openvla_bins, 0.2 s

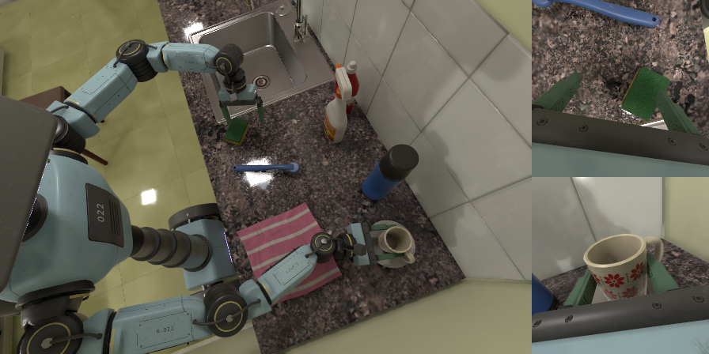R 364 180 715, 100 -9 3, 10 93 -36, 66. L -71 -194 870, 17 67 72, -97 -3 25, 110. Camera 1744, -12 -35 -93

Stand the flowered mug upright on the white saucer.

128 128 128 128 128 128 130 128 128 128 128 128 128 255
